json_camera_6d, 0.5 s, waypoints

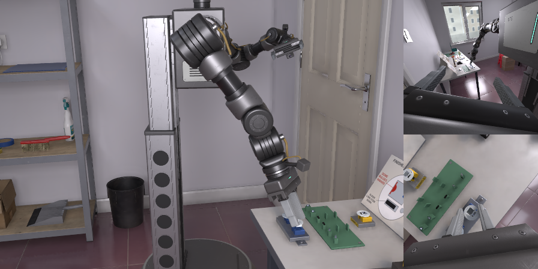R 244 214 1135, 39 92 4, -52 26 -82, 33. L 360 -349 1867, -18 35 -92, -90 31 30, 110. Base. Camera 588, -3 -96 -29
{"right": {"position": [0.244, 0.214, 1.135], "rotation": [0.763, -0.294, -0.576, -0.518, 0.257, -0.816], "gripper": 0.033}, "left": {"position": [0.360, -0.349, 1.867], "rotation": [-0.393, -0.882, -0.261, -0.902, 0.314, 0.297], "gripper": 0.110}, "base": [0.000, 0.000, 0.000]}

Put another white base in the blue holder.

{"right": {"position": [0.244, 0.223, 1.138], "rotation": [0.762, -0.295, -0.576, -0.518, 0.257, -0.816], "gripper": 0.028}, "left": {"position": [0.360, -0.349, 1.867], "rotation": [-0.393, -0.882, -0.261, -0.902, 0.314, 0.297], "gripper": 0.110}, "base": [0.000, 0.000, 0.000]}
